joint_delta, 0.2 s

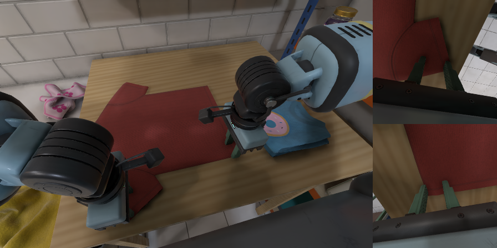R joints 140 48 -112 131 -87 76 -11, 393 -192 854, 1 0 -100, 100 1 1, 31. L joints 128 29 -98 135 90 -82 16, 324 83 854, 0 -1 -100, -100 0 0, 38. Torso joints 339. Base. Head -14 52. Camera 208 -19 1233, 60 -15 -78, -25 -97 0

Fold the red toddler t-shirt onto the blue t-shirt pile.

R497500499495503499494493 L498497495495494498499490 B500500500
